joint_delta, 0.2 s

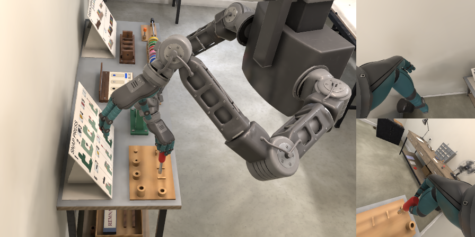R joints 27 37 -50 104 -103 77 113, 381 -86 209, 0 0 -100, -37 93 0, 12, tips 15 27 124, 15 63 125, 6 45 62, -10 43 56. L joints 83 28 -48 87 51 -102 40, 633 159 642, 0 0 -100, -100 0 0, 96, tips 15 12 123, 21 -106 124, 4 -106 125, -13 -107 122. Torso joints 547. Base. Camera 911 862 1319, -39 -65 -65, -90 42 12

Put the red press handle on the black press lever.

R497571534544564539454488t502518495i503484495m500500500r500500500 B500500500
